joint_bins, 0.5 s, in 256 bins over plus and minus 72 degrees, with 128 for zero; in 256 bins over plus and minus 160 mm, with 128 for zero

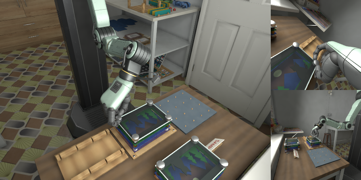R joints 6 20 87 -35 -94 67, 628 -170 790, -1 0 -100, 18 -98 0, 3, tips 11 40 129, 35 70 131, 8 54 83, -13 51 74. Torso joints 615. Base. Camera 1057 -388 1304, -65 45 -61, 57 82 1

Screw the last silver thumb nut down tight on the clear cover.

128 128 128 128 128 128 0 134 126 127 122 130 128 128 128 128 128 128 128 128 128 128 128
